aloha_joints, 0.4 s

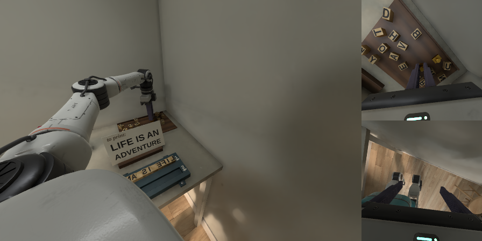R joints 135 51 -94 129 -49 96 -101, 273 -182 226, 0 0 -100, 0 -100 0, 128. L joints 99 67 -105 44 -83 88 -72, 456 657 43, 0 0 -100, 75 66 0, 13. Torso joints 248. Base. Head 45 34. Camera 133 64 456, 58 59 -56, 71 -70 0
[1.730, 1.170, -1.825, 0.769, -1.447, 1.538, -1.258, 0.10, 2.353, 0.893, -1.648, 2.245, -0.853, 1.680, -1.767, 1.00, 0.248, 0.000, 0.000, 0.000, 0.791, 0.590]

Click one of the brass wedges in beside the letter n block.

[1.934, 1.268, -1.780, 1.082, -1.548, 1.725, -0.937, 0.00, 2.352, 0.893, -1.648, 2.245, -0.853, 1.680, -1.767, 1.00, 0.248, 0.000, 0.000, 0.000, 0.789, 0.589]
